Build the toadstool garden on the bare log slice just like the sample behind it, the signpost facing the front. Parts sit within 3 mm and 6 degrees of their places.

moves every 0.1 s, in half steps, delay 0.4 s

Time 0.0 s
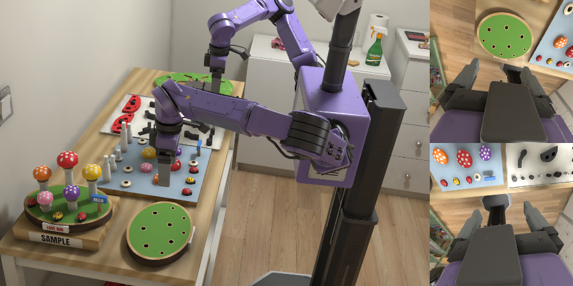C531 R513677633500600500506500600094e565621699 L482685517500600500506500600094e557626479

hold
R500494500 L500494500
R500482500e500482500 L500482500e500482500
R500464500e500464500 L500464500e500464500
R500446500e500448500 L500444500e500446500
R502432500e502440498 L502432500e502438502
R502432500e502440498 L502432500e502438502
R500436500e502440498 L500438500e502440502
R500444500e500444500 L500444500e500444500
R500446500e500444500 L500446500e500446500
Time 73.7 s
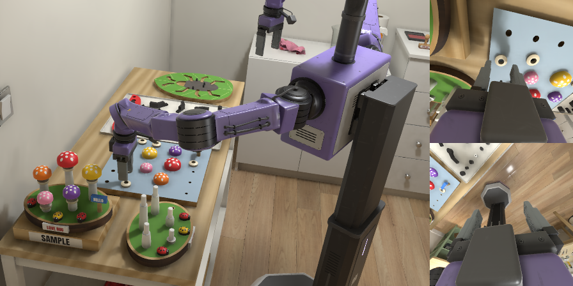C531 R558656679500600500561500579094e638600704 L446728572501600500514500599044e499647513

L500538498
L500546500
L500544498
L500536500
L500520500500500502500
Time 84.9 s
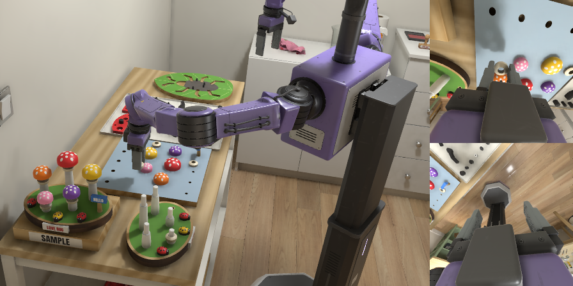C531 R558656679500600500561500579094e638599704 L457723579499600501514500599031e501645511

L577484373
L562492367
L542502365
L529510369
L515512391
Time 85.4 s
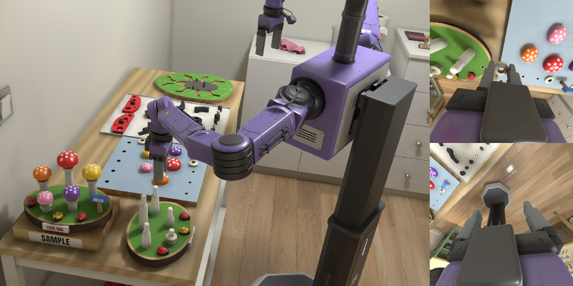C531 R558656679500600500561500579094e638599704 L476717557499600501514499599031e524651489

L508512418
L504508452
hold
hold
hold
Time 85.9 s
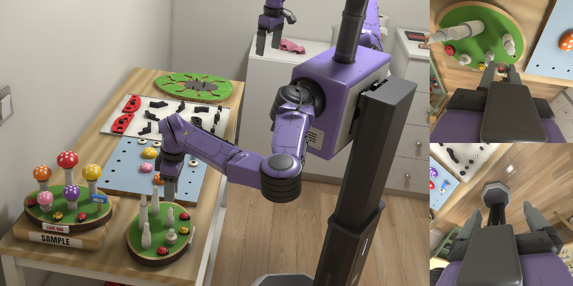C531 R558656679500600500561500579094e638599704 L485716532500600501514499599031e550655479

hold
L498510500
L498520500
L498534500
L498540500
L500546500e495514503
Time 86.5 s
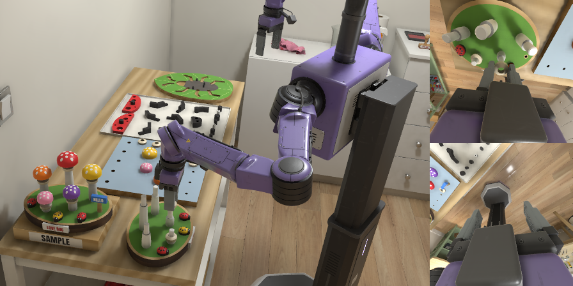C531 R558656679500600500561500579094e638599704 L485717526500600500514500599031e554656479

L500544498
L500532500
L500518500
hold
hold
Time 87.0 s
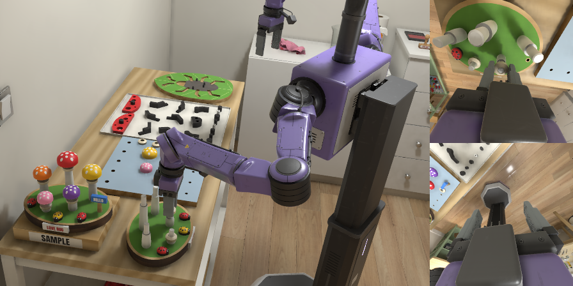C531 R558656679500600500561500579094e638599704 L485723526500600500514500599031e554657479

hold
L500500500500500500511
hold
hold
L500500500
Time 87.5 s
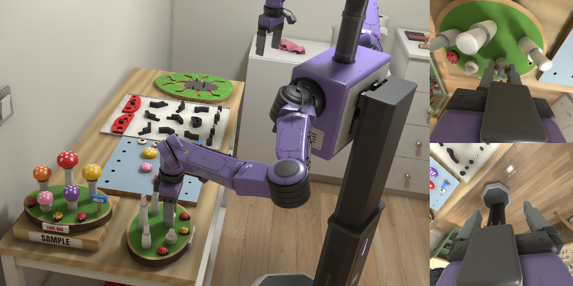C531 R558656679500600500561500579094e638599704 L485728526500600500514500599031e553658479

L500496500
L500480500
L500460500
L501438506500498500500
L503428517500496500500
L509434544500492500500
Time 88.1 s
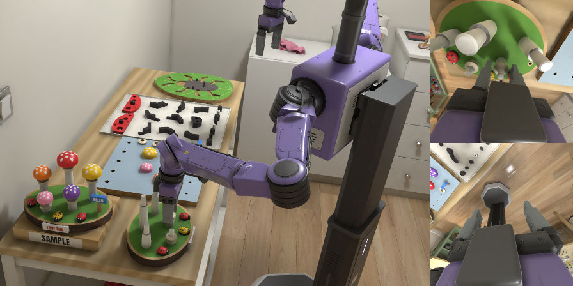C531 R558656679500600500561500579094e638599704 L485728526500600500514500599042e553658479

L512450573500486500500
L516474606500480500500e431480510
L520496629500474498500e407482519
L522512642500470498500e389486530
L523524646500466498503e375482543
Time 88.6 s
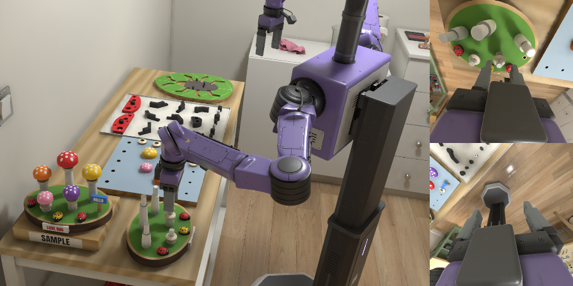C531 R558656679500600500561500579094e638599704 L485717528499600500512500599042e553655479

L525530646500464500500
L525532646502462500500
L525534646502462500500
L525534646502464500500
L523534646502466500500
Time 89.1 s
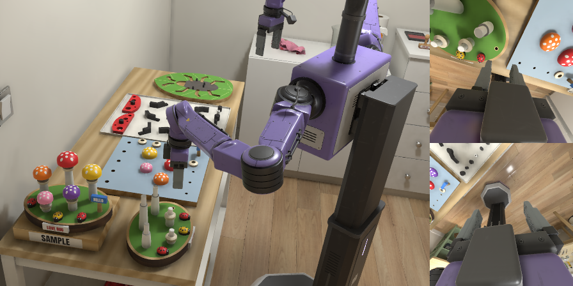C531 R558656679500600500561500579094e638599704 L489715552500600499495501600045e535651483

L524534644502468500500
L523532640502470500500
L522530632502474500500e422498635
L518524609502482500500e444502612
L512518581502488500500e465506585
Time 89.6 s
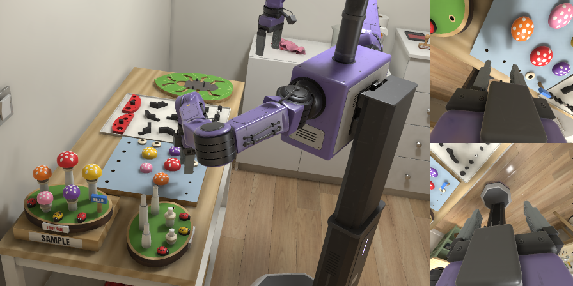C531 R558656679500600500561500579094e638599704 L494722581500600499470501595045e508648501

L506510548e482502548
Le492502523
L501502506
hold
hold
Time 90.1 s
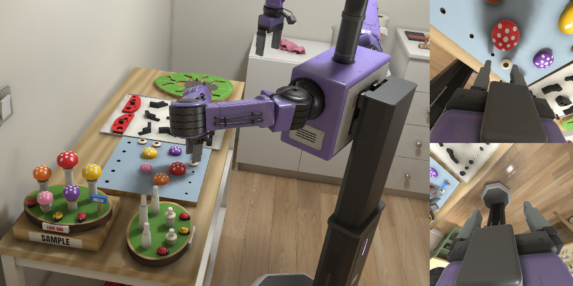C531 R558656679500600500561500579094e638600703 L498727606500600499455501589045e493646526

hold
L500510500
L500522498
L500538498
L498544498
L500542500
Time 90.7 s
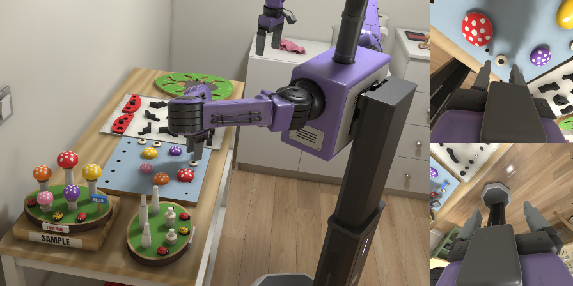C531 R558656679500600500561500579094e638600703 L498728608500600500454500589045e492647529

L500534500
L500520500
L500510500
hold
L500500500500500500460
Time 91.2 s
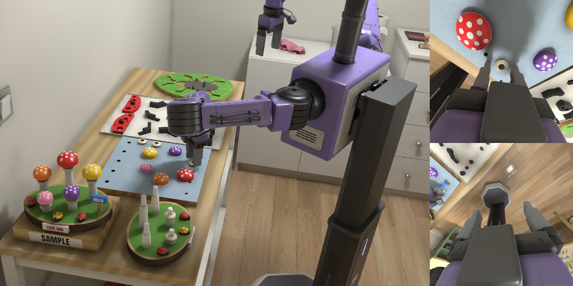C531 R558656679500600500561500579094e638600703 L498735608500600500454500589045e492649530

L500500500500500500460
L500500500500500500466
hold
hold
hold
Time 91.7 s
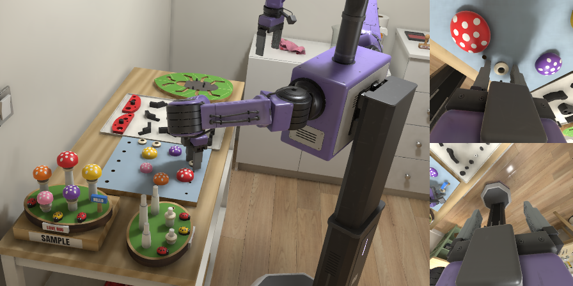C531 R558656679500600500561500579094e638600703 L498737608500600500454500589034e492650531

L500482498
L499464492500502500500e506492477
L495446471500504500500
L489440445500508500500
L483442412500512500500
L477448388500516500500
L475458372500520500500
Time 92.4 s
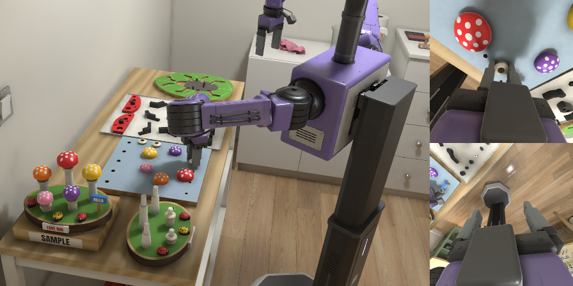C531 R558656679500600500561500579094e638600703 L498734608500600500454500589029e492649530

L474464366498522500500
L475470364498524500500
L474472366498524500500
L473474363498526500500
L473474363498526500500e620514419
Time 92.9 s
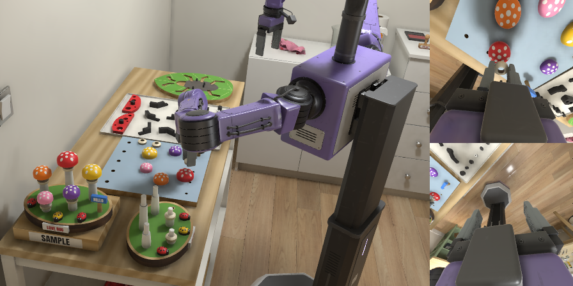C531 R558656679500600500561500579094e638599704 L494724589500600501463499593029e501647510

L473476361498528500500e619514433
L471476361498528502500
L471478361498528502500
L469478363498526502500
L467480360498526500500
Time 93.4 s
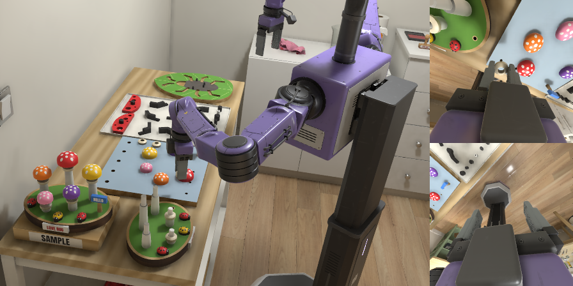C531 R558656679500600500561500579094e638599704 L489718562500600501479499598029e524651489

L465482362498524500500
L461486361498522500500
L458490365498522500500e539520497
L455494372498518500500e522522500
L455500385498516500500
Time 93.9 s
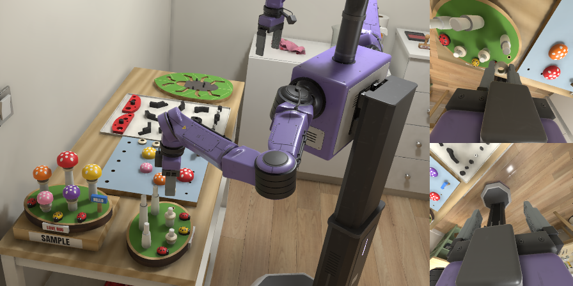C531 R558656679500600500561500579094e638599704 L483713535500600501498499600029e545653480

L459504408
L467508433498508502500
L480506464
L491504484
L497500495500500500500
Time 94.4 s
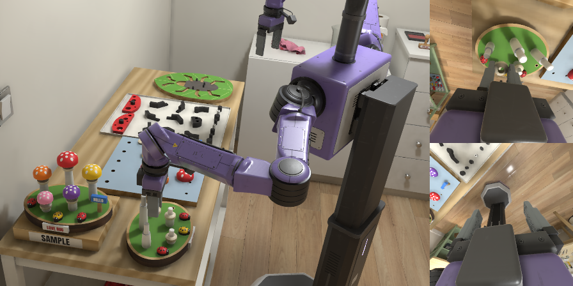C531 R558656679500600500561500579094e638599704 L475712509500600500511499599029e553657479

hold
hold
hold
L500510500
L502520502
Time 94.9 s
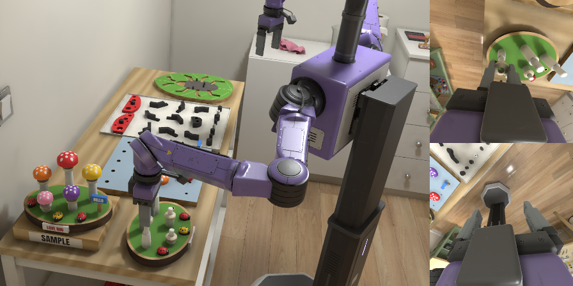C531 R558656679500600500561500579094e638599704 L471713503500600500514500599029e552658479

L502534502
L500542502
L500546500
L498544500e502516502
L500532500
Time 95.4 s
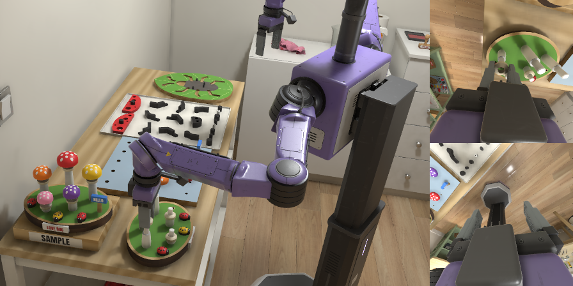C531 R558656679500600500561500579094e638599704 L471715503500600500514500599029e552658479

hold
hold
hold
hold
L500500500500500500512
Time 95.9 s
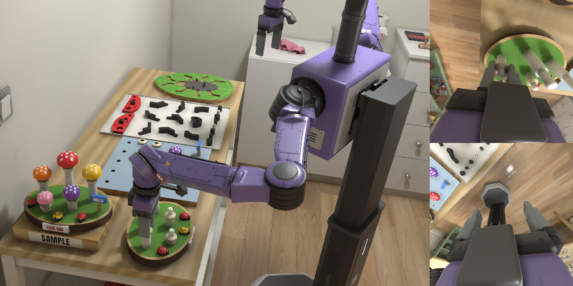C531 R558656679500600500561500579094e638599704 L471723503500600500514500599029e552660480

hold
hold
hold
L500490500
L500472500
L502450502
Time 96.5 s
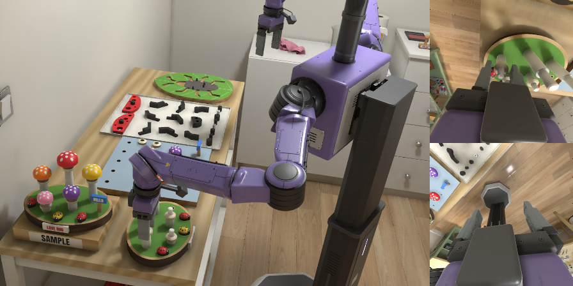C531 R558656679500600500561500579094e638599704 L471723503500600500514500599041e552661480

L505430507
L512424522
L522430546
L531446578e498482498
L535462605e490484498
L531476627e471484501
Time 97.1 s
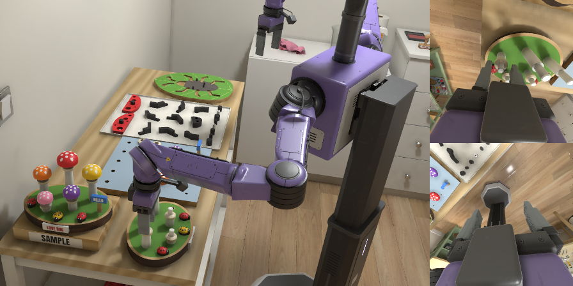C531 R558656679500600500561500579094e638599704 L471717503500600500514500599041e552659479

L523488636e448482507
L512496642
L502506642
L494512643
L490516642
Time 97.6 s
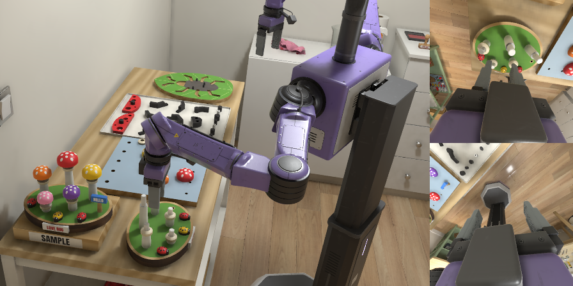C531 R558656679500600500561500579094e638599704 L477706518499600500514500599041e551655479

L486520642
L484522641
L480526641502500500503
L480530641
L478532640
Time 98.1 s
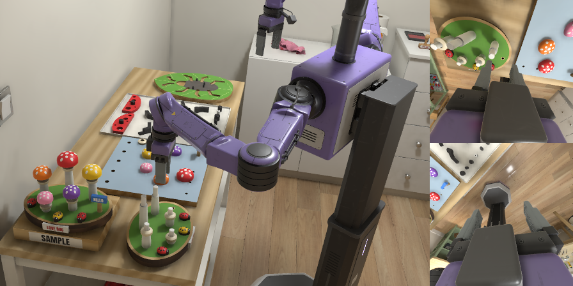C531 R558656679500600500561500579094e638599704 L477707546500600499514501599041e533650484

L478532638
L476532638
L476534638
L476536638e432502626
L476536638e441510630
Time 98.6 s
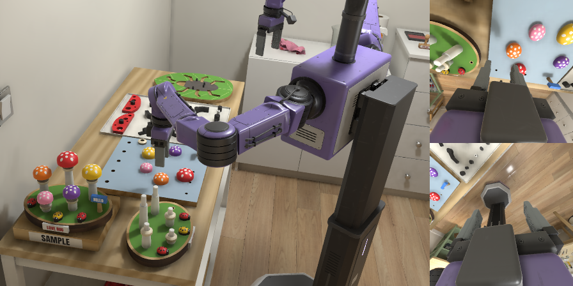C531 R558656679500600500561500579094e638599704 L474712574501600499514501599044e510647500

L476536638
L474534638
L475534636
L476532630
L479528612e496522615
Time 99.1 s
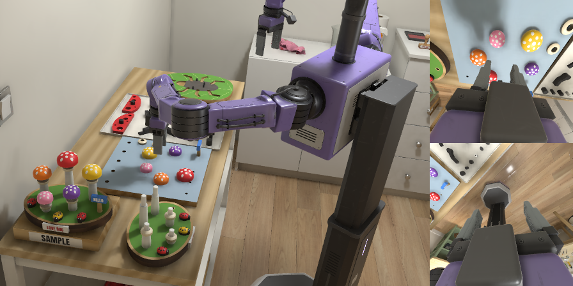C531 R558656679500600500561500579094e638599704 L470719602501600499514501599044e494645524

L483522586e503526588
L486516556e504520558
hold
hold
hold
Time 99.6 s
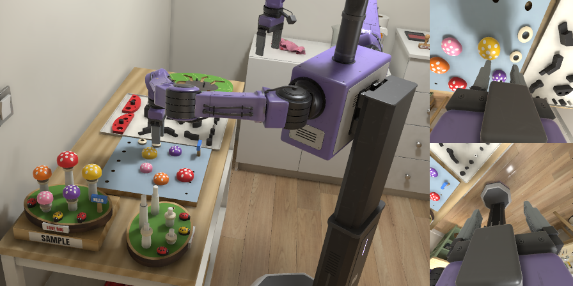C531 R558656679500600500561500579094e638599704 L465726628501600499514501599044e489648551

L498498500
hold
L500500500500502500500
L500502500500506500500
L500504500500510500500
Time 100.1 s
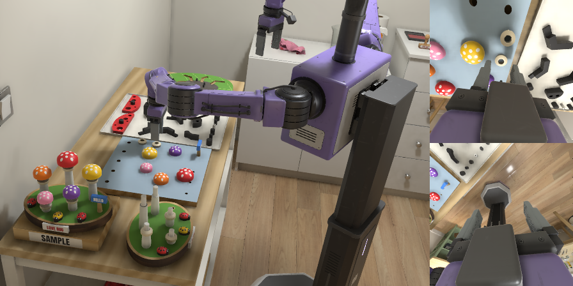C531 R558656679500600500561500579094e638599704 L464728635500600500514500599044e490651559

L500508500500516500500
L500514498500520500500
L500528498500518500500
L500542498500512500500
L500546500
L500540500
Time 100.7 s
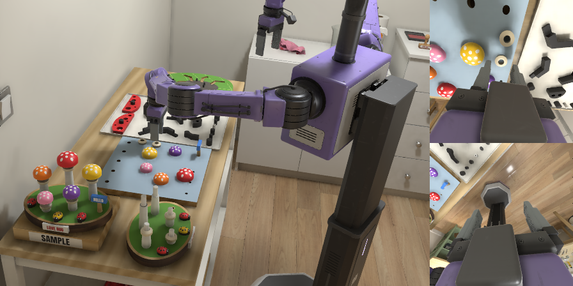C531 R558656679500600500561500579094e638599704 L464728635500600500518500598044e490651559

L500526500
hold
hold
L500500500500500500460
L500500500500500500460
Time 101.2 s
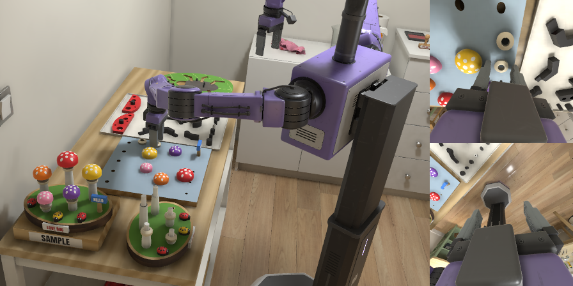C531 R558656679500600500561500579094e638599704 L464736635500600500526500597044e490654560

L500500500500500500466
hold
hold
hold
L500482498e499500492
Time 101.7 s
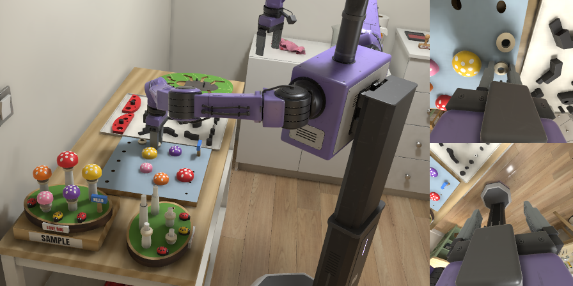C531 R558656679500600500561500579094e638599704 L464737635500600500526500597031e490655560

L501462492
L503440472
L507430448500498500500
L510428417
L513434391500496500500e502466385
L514444373498496500500e512474370
L515454365498494500500
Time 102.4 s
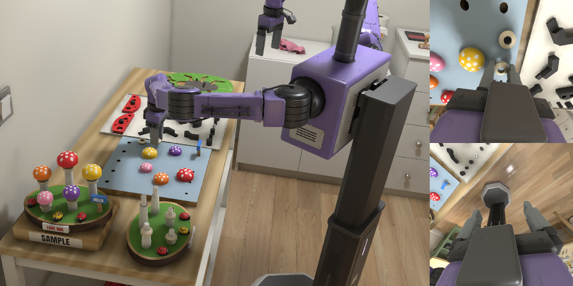C531 R558656679500600500561500579094e638599704 L464731633500600500526500597031e490653558

L516460363498494498500
L514464362498494498500
L514466360498494498500
L514468360498494498500
L516468359498494500500
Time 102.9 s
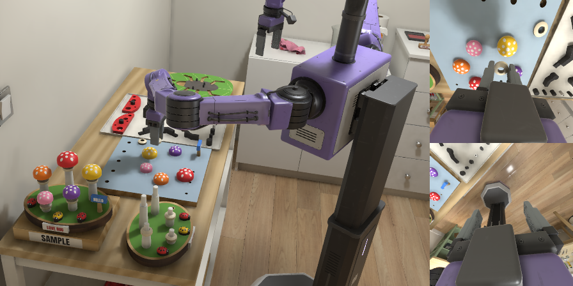C531 R558656679500600500561500579094e638599704 L466719611499600501523500597031e491646535

L516470359498494500500
L514472358498494500500
L514474358498494498500
L514478358498494498500
L514484358
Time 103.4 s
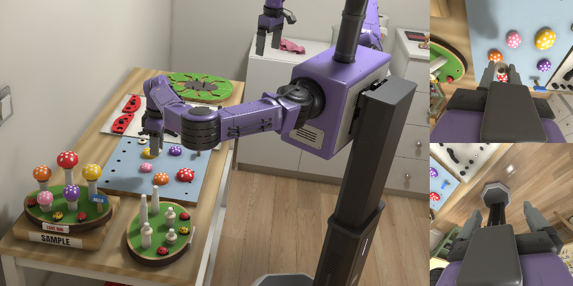C531 R558656679500600500561500579094e638599704 L469712583499600500520500598031e501645510

L513490364498496500500e603516435
L512496372e596514448
L510502396498498500500
L507504422
L504504456
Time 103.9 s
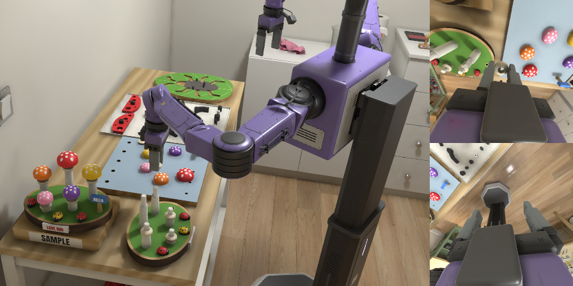C531 R558656679500600500561500579094e638599704 L471707556500600500516500599031e521649490

L502504478
L499502494500498500500
hold
L500500500
L500500500500500500500
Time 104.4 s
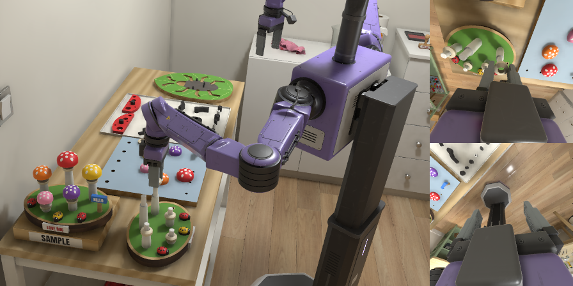C531 R558656679500600500561500579094e638599704 L473708538500600500515500599031e536651483

L500504500
L500514500
L502528500
L502538500
L502546498
L500548500
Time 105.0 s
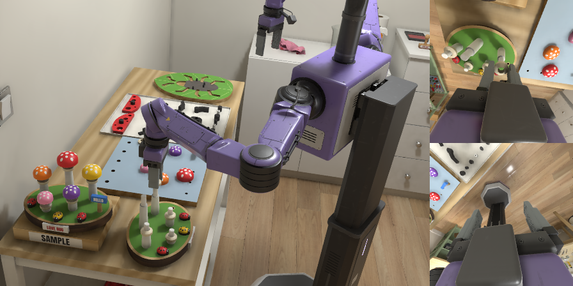C531 R558656679500600500561500579094e638599704 L473708538500600500514500599031e536651482

L500540500
L500524500
L500510500
hold
hold
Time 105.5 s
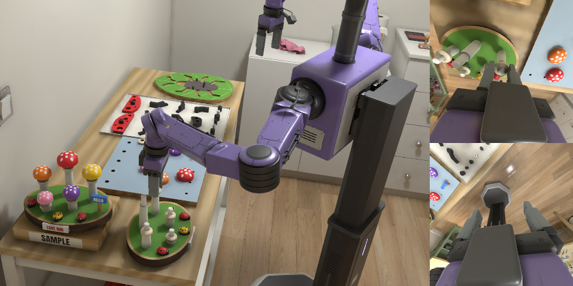C531 R558656679500600500561500579094e638599704 L473716538500600500514500599031e536652483

hold
L500502500500500500511
hold
L500500500
hold
